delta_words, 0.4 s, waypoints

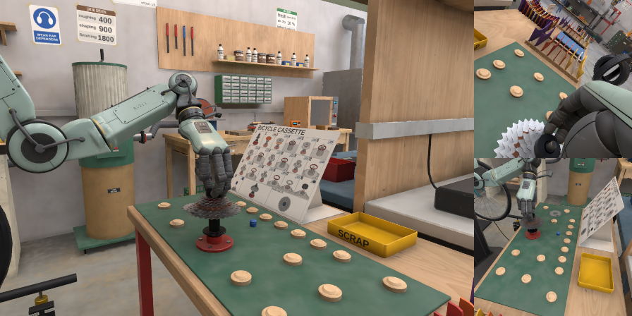R -56 195 698, 0 100 0, 54 0 -84, 32, tips 20 31 149, 31 82 150, 8 81 150, -13 49 78. Base. Camera 340, 0 18 98, 100 0 0

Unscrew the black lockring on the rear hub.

R down 1 near 1 ccw 31 close 16t501517496i499491498m499492497r500500494
